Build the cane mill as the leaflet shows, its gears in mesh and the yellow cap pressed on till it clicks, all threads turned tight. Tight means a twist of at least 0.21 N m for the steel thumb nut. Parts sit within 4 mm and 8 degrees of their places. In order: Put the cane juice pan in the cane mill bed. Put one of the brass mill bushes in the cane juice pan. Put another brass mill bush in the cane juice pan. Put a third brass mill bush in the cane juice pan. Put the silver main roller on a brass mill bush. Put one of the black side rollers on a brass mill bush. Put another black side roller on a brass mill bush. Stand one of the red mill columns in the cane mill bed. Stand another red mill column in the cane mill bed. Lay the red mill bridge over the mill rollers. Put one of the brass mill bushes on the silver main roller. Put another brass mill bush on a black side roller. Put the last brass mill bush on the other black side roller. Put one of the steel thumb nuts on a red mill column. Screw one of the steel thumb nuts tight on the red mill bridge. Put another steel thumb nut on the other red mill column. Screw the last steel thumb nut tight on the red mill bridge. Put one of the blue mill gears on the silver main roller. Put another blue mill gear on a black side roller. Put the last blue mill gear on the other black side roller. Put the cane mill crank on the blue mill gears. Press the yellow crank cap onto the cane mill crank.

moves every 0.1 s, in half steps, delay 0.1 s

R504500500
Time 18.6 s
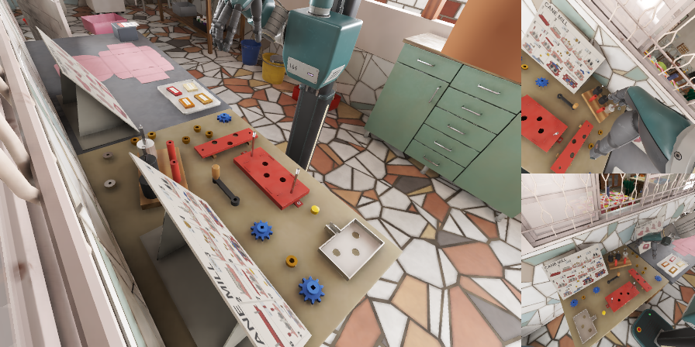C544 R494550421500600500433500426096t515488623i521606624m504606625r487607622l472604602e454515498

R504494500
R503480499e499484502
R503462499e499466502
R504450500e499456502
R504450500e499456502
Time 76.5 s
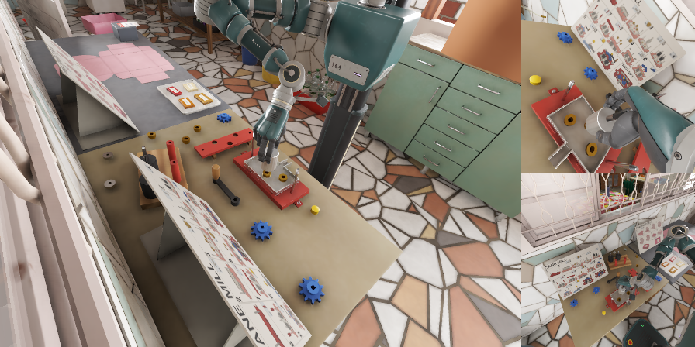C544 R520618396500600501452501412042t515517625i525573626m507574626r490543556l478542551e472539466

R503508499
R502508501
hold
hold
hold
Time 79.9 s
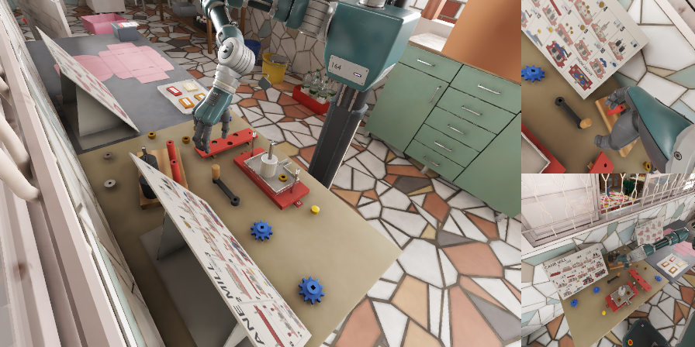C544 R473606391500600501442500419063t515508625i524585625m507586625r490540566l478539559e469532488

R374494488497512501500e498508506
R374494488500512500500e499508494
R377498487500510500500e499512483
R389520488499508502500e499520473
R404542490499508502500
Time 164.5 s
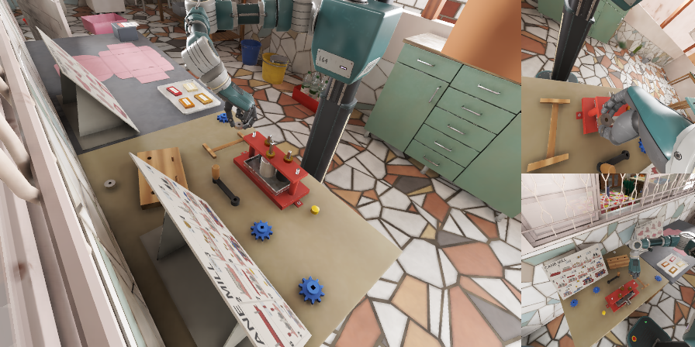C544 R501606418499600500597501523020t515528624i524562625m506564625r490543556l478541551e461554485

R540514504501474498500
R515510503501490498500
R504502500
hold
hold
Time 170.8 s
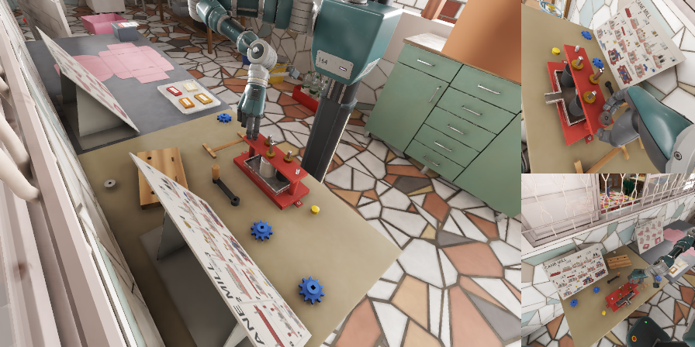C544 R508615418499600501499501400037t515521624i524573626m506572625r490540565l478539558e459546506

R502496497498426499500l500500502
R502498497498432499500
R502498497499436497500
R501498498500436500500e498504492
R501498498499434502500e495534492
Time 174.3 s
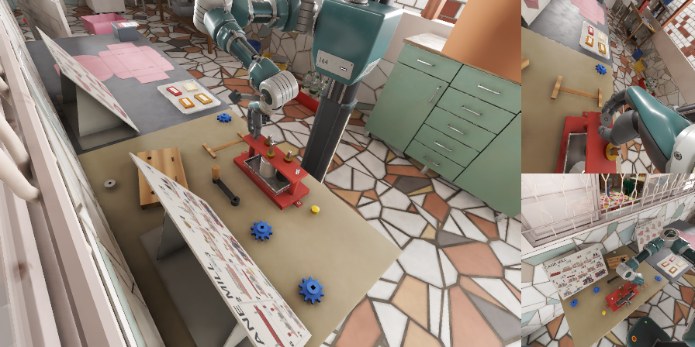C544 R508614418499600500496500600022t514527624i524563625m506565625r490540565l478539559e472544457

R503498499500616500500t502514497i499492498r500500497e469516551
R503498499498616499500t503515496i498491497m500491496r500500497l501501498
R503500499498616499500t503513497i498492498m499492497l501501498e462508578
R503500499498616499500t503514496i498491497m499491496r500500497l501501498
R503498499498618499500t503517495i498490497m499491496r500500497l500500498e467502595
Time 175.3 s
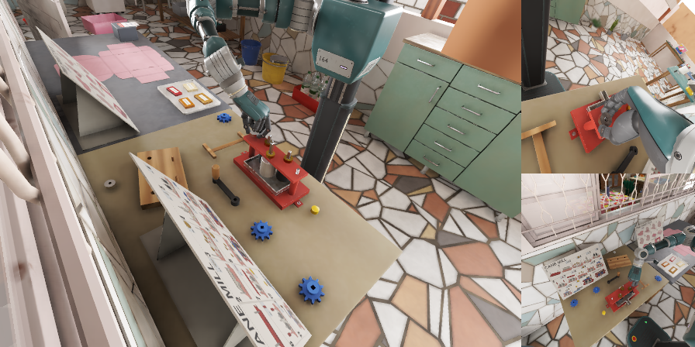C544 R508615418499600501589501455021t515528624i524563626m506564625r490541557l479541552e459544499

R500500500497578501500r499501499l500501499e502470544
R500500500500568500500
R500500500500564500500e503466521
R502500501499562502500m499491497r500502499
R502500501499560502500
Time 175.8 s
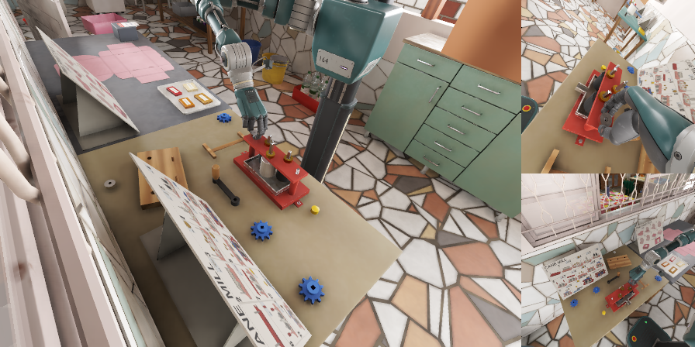C544 R508615418500600501545501411021t515528624i524563626m506564625r490542556l478542551e459537506

R502500501499562502500i498489497m500492497
R502500501500570500500t501513497i498492498m500494498
R502500501502582501500i498491497
R502500501500592500500t502515496i498489497m499492497e498530451
R502500501499602502500t502517495i498488496m500491496
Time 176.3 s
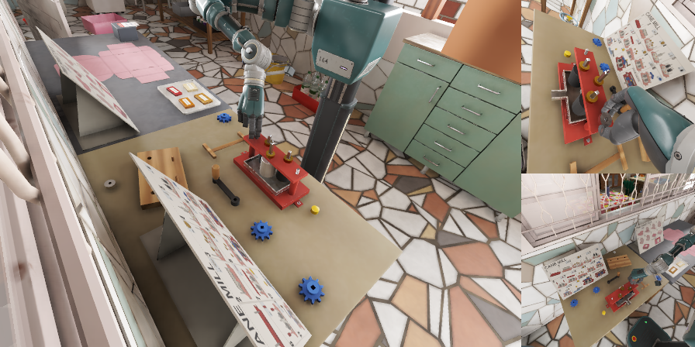C544 R508615418500600501480501402021t515528624i524563626m506565626r490543556l478542551e459545502

R502500501499612502500t502518494
R502500501502616501500e521532373
R502500501502612501500e530528376
R502498501502592501500e532502399
R503498502502566501500e524482430
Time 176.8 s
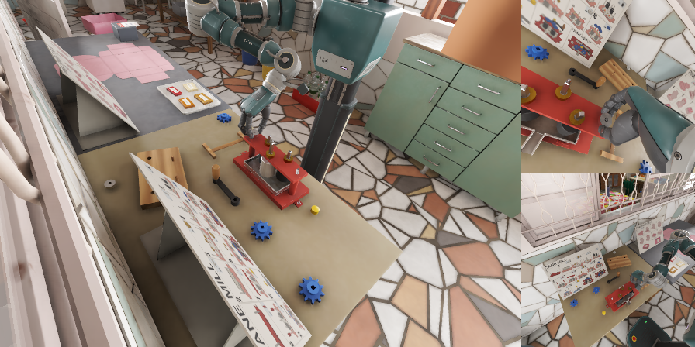C544 R508615418501600499409500460021t515527624i524562625m507564625r490543556l478542551e464551474

R503498502501536503500
Rt502513497i498492498m499494498
R502498501502502501500
hold
Rt502510498i499494498m500496499
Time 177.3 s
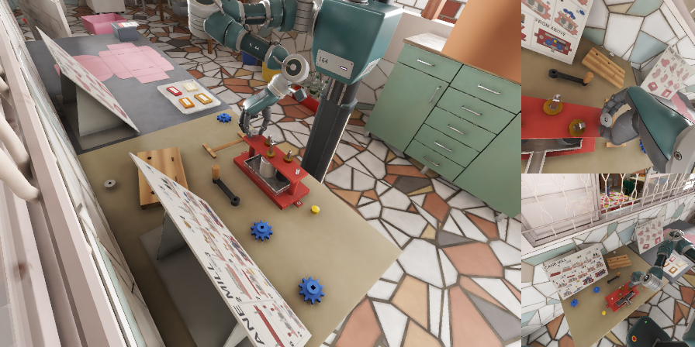C544 R508614418500600500403499475021t515527624i524563626m506564625r490543556l478542551e466549468

R503500502500504500500t500503499i500498499m500499499e503490495
R503500502500508500500t500499500i500501500m500501500e503484492
R502498501500508500500i500502500m500502500
R502498501501502498500t500498500i500502500m500502500
R502500501500494500500t500498500i500502500m500502500e496488507
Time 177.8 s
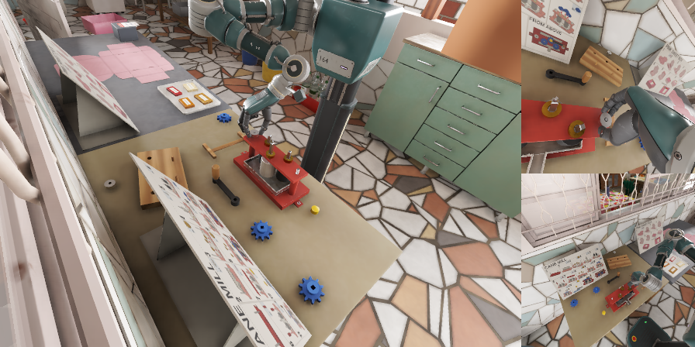C544 R508614418500600500402500478026t515525624i524565626m506566626r490543556l478542551e466547467

R503500499500482500500t500494500i500508500m500506500r500499502l500499501e495480511
R503500499502462501500t500495500r500498504l500498504
R503498499500442500500t500497500i499505500r500496505l501497504
R502498501500418500500t500501500r500498506l501499505
R502500501500398500500r500500504
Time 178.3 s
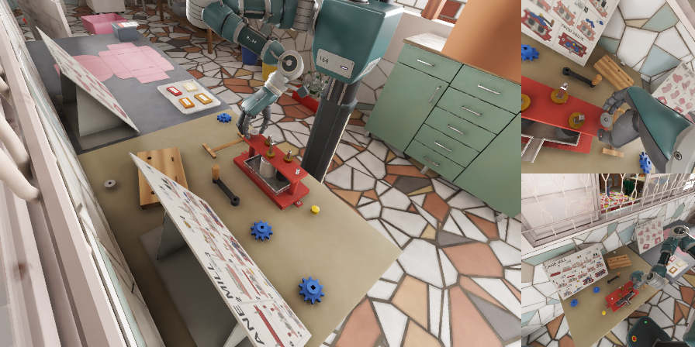C544 R508615418500600501419500441037t515520624i524573626m506572626r490540561l479539555e463542477

R502498501500388500500r500501503l500500503e474474628
R503498499498388499500r500500502
R506498499498394499500r500500502l500500502e495466597
R504500500498400499500r500500502
R503498499498418499500
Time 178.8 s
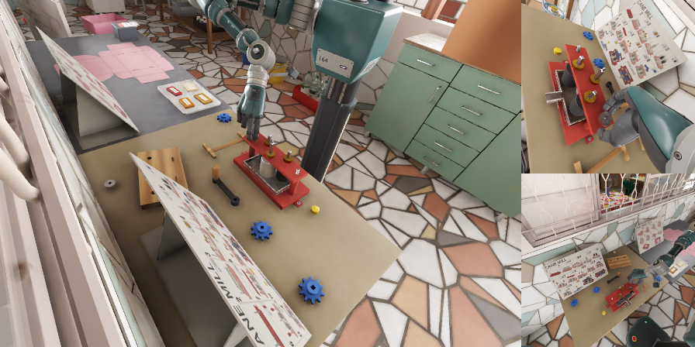C544 R508615418499600502502502400036t515521624i523573626m506572626r490540565l478539559e460534502

R502496497498442499500
R502498497498456499500
R503500499498458499500e515444481
R500500500500458500500e515444477
R499498497500458500500e504484491
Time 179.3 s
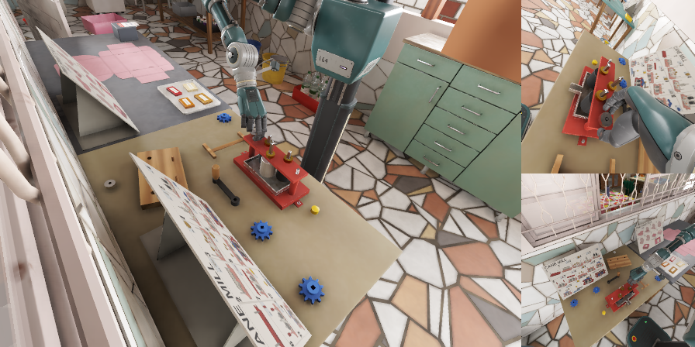C544 R508615418500600500545500411036t515521624i523573626m506572626r490541566l478539559e463522499

R502498497500454500500e486544510
R504500500500450500500e479580522
R505500503500448500500e482584517
R505500503500446500500e488578504
R504498500500426500500e493576478
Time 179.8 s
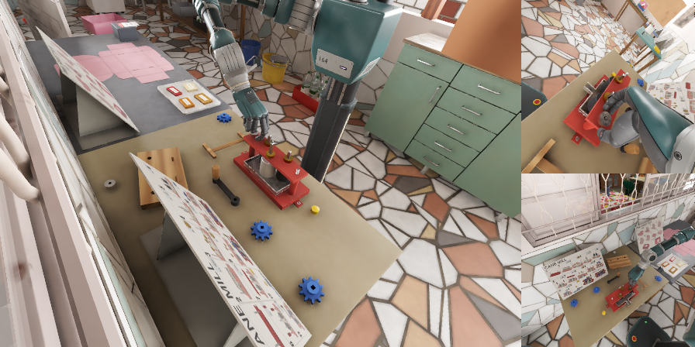C544 R508615418500600500579500439036t515521624i523573626m506572626r490541566l478539559e459537501

R503500499502402501500
R504500498500390500500
R504500498500386500500e513522406
R504500500500386500500e521504402
R504500500501386503500
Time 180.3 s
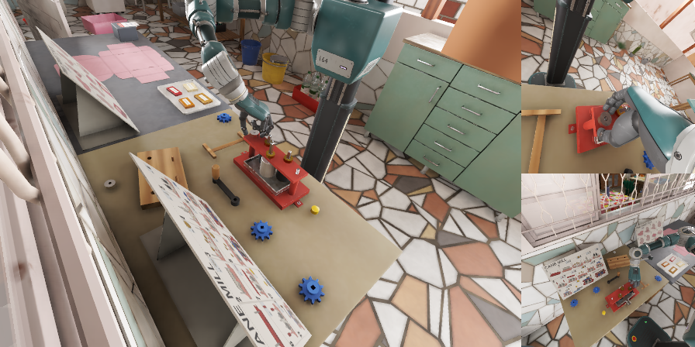C544 R508615418501600500596499528036t515521624i523573626m506572626r490541566l478539559e461547481

R503500499501386503500e533494402
R503500499501386503500e536480411
R502500501501386503500
R502500501500386504500e535480435
R500498500500386504500
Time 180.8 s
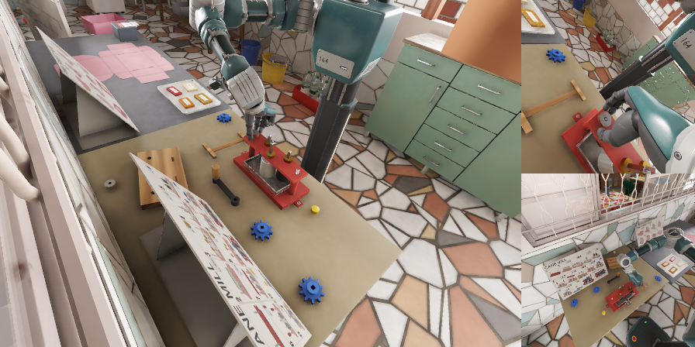C544 R508615418502600500527500596036t515521624i523573626m506572626r490541566l478539559e469544461

R500498500500388504500e534458451
R502500501500408504500e528454464
R502498501500436504500
R502500501501466503500
hold
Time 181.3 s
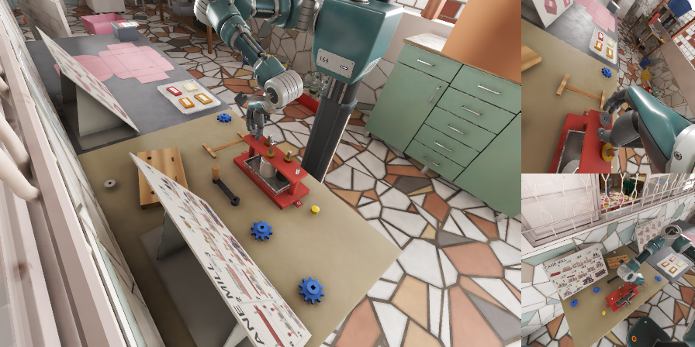C544 R508614418500600500459500591036t515521624i523573626m506572626r490541566l478539559e475537453

hold
hold
R503500499500484500500t500502500i500496500m500497500
R503500499500472500500t500505500i500493500m500494500
R504498500500478500500t500505500i500493500
Rt500505500i500493500m500494500
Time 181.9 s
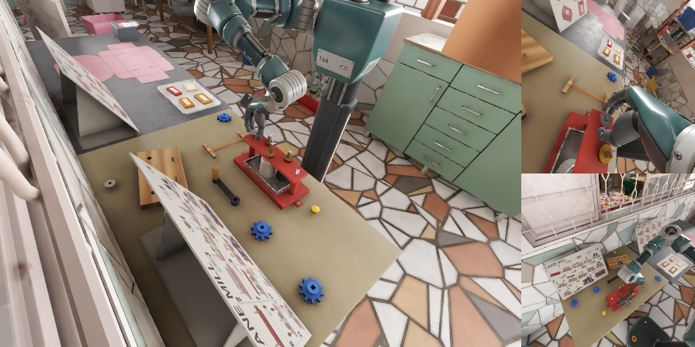C544 R508614418500600500447500585029t515524624i524568626m506568626r490541566l478539559e475536453

R502500501500498500500t500504500i500493500m500494500
R502500501500502500500t500499500i500498499m500494500
R503500499500522500500t500504499i500495499m500498499e500500500
R504500498500550500500t501513497i499493498m500496498r500500498l501500499
R504500498500580500500t502519495i499490497m500494496r500500497l501500497
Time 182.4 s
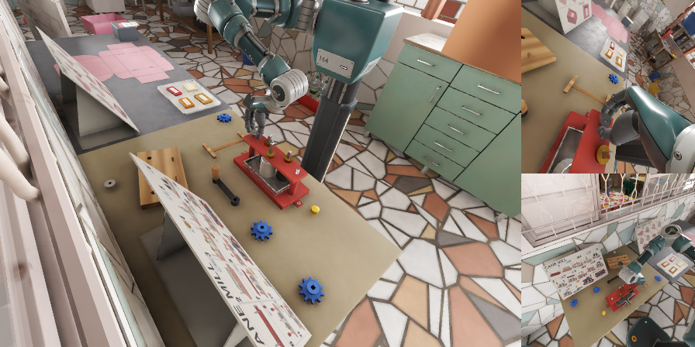C544 R508614418500600500455500589023t514526625i524564626m506564626r490541566l478539559e475536453

R503500499500602500500m500492496e480518527
R503500499500614500500t504518495i498489496m499491496r500500497
R503500499500618500500r500500497l500500498e467518550
R500500500498618499500l500500498
R500500500497616501500r500500497l500501498e462506578
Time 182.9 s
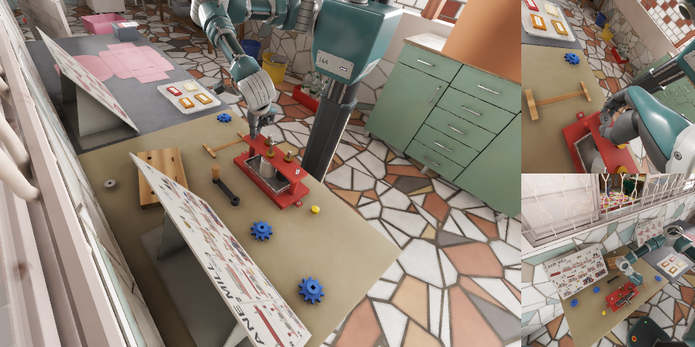C544 R508615418500600501546500589021t514528624i525564626m506564625r490540561l479540555e468541464

R502500501498616499500
R503500499500616500500i498488497r500501497l500501498e467502591
R500500500498616499500e472494599
R502500501497616501500
R502500501497616501500t504518495i497488496m500492497r499501498l500501498e485480600
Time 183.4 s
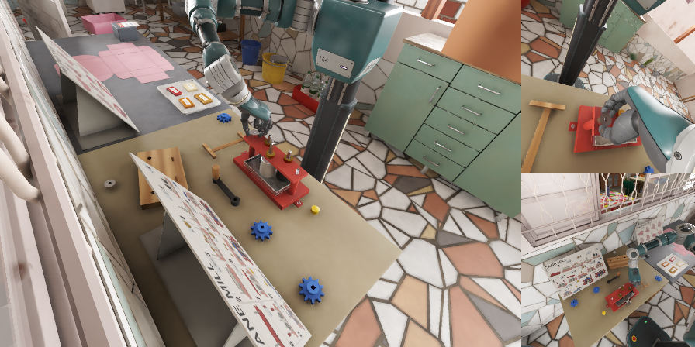C544 R508615418500600501600500505021t515528624i525564626m506564625r490541558l479541553e460540488

R502500501498612499500
R502500501498592499500e502458556
R502500501497570501500
R503500499499556502500
R502500501499554502500
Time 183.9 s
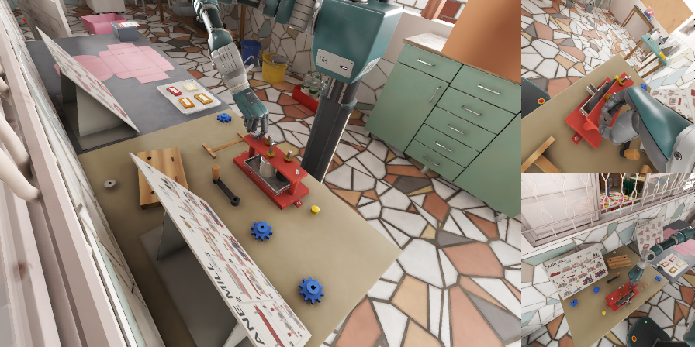C544 R508615418500600500571500430021t516528624i524564626m506563625r490542556l478542551e461529500

R502500501500552500500e512452496
R503500502500548500500e503490507
R505500503500546500500e492532523
R503500502500546500500
R504500500500546500500
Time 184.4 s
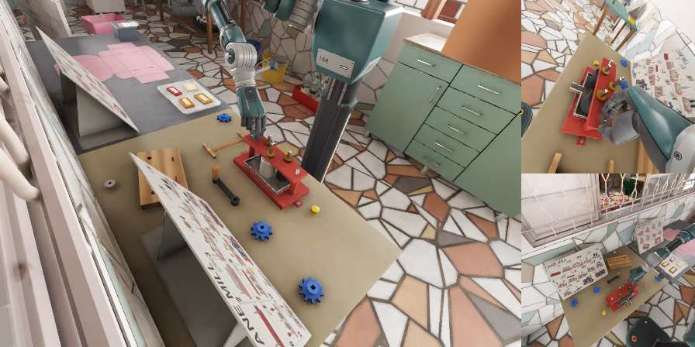C544 R508615418500600500535500406021t516528624i524564626m506563625r490542556l478542551e461529503

R504500500502558501500
R503502502502576501500
R503500499500592500500e494542458
R503500499499604502500t502518494i498487496m500493497r500501500
R503500499499612502500e511532391
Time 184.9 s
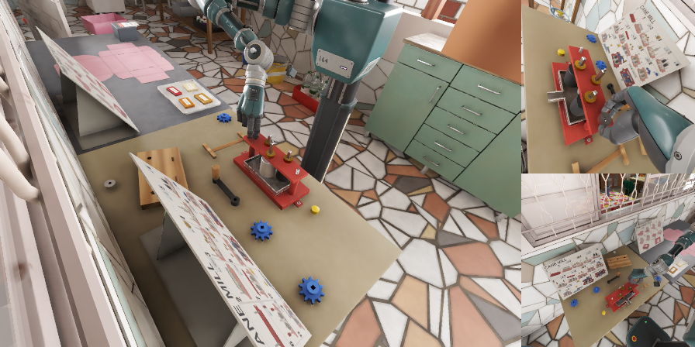C544 R508615418501600501471501404021t516528624i524564626m506563625r490542556l478542551e459540495

R503500499502618501500
R504500500502612501500e531532379
R504500500501592503500
R504500500501566503500
R503498502502536501500
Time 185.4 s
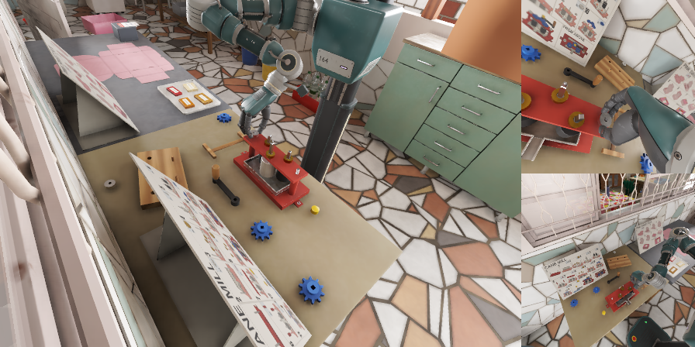C544 R508615418500600499406500465021t514527624i524563626m506563625r490543556l478542551e465549470

Re511470479
Re507462485
Re507468490
Re504472491
Re505472492
Re505472492
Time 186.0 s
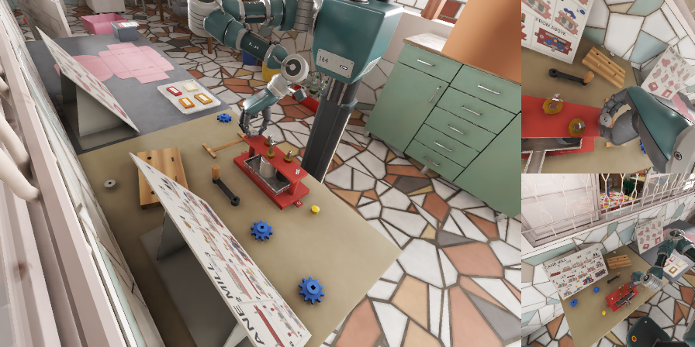C544 R508615418500600500403500474021t514527624i524563626m506563625r490543556l478542551e466548468

Ri498489497m500494498
R503500499500504500500t502509498i499495498m500497499
R503500499500508500500t500499500i500500499m500500499e503490492
R503500499502508501500i500501500m500501500e505490489
Rt500498500i500501500m500502500e504494493
R503498499500498500500t500498500i500502500m500502500
R502498501500490500500t500497500i500503500m500503500e498480506
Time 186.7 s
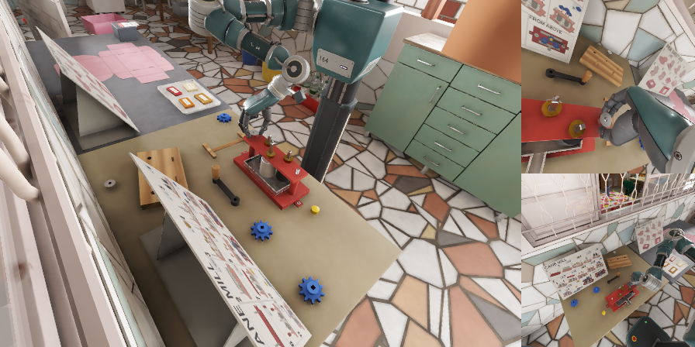C544 R508615418500600500402500478025t514525624i524565626m506565625r490543556l478542551e466547467

R502500501500474500500t501495500i500508500m500506500r500498503l500499501e494472517
R504500500500454500500t501497500i500506500m500506500r500498506l501498505
R503500499500428500500t501499500r500498506l500498504
R502500501500406500500r500500503l501498504
R502498501500392500500r500500502l501498503
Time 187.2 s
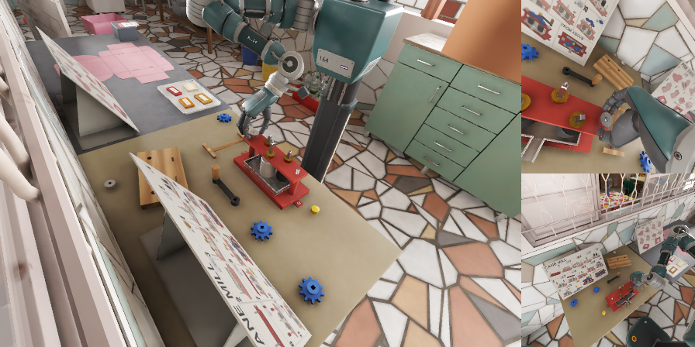C544 R508615418500600501419500441036t515521624i524572626m506572625r490540562l478540555e462541479

R502498501500386500500r500500502l501499503
R503498499498388499500r500500502e490472615
R503498499498396499500r500500502
R504498498498408499500r500500502l500501501
R502496497498432499500e509450515
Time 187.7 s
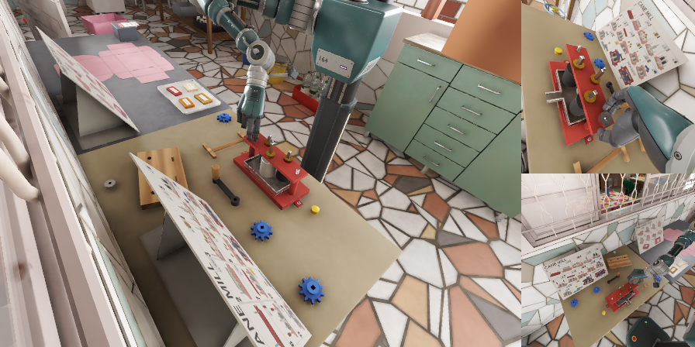C544 R508615418499600501502501400036t515521624i524572626m506572625r490540565l479538558e460533502

R501496498498452499500l500501501
R503498499499460497500
R503500499501460498500
R501500498500462500500e511464479
R501500498499460502500e494516501
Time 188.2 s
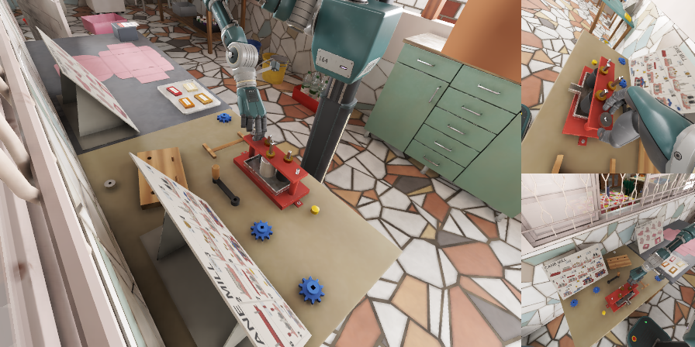C544 R508615418500600501545501411036t515521624i524572626m506572625r490540566l479539559e463520497

R503500499499454502500e480564520
R503500502500450500500e478584524
R503500502500448500500e483584515
R504500500500444500500e489578498
R504500500500422500500
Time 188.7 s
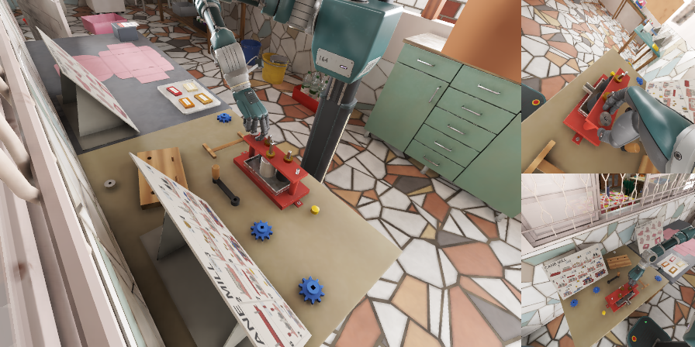C544 R508615418499600500577501437036t515521624i524572626m506572625r490540566l479539559e459537500

R503500499500400500500
R504498498500388500500
R506500499502386501500e515518403
R504500500502386501500
R503500499501386503500e529500400
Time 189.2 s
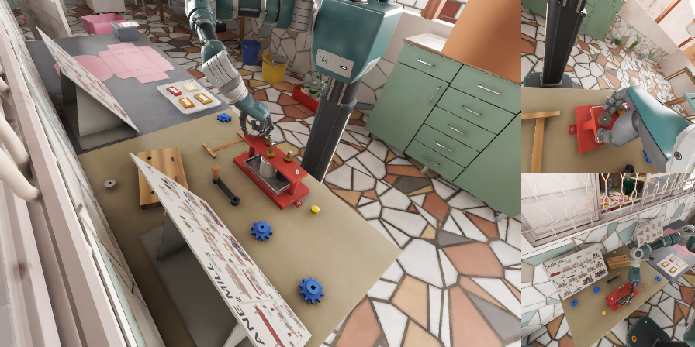C544 R508615418500600500598500522036t515521624i524572626m506572625r490540566l479539559e462546480

R503500499501386503500e534488407
R502500501501386503500e538474412
R502498501501386503500
R502498501501386503500e537482431
R502502501500386504500
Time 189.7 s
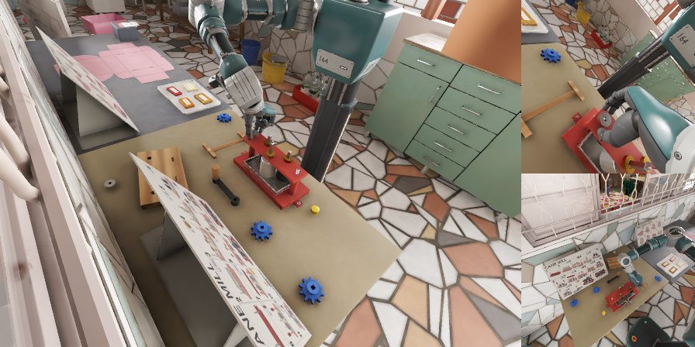C544 R508615418501600500533500594036t515521624i524572626m506572625r490540566l479539559e470542460

R500500500500392504500e530476457
R500500500501414503500
R500498500501442503500e517474480
R500498500499470502500
R503500499
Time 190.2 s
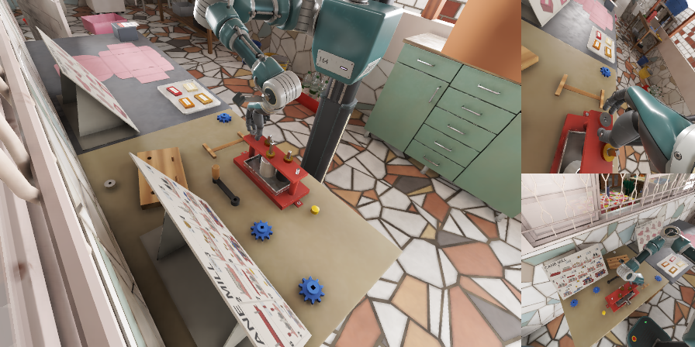C544 R508614418500600500460500592036t515521624i524572626m506572625r490540566l479539559e475537453

hold
hold
R503500499501486503500t500503500i499495499m500497500
R503500499502472501500t500504500i499494499m500496500
R504498500500476500500t500504500i500495500m500496500
